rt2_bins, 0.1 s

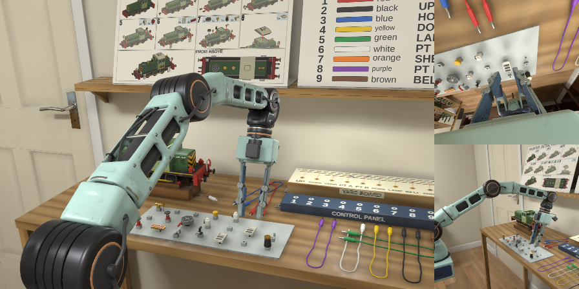R 585 -69 873, -39 2 -92, 0 -100 -3, 35. Base. Camera -379 -390 1376, 88 37 -31, 37 -93 -5

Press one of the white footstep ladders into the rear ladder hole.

0 128 128 127 128 128 128 190 128 128 128
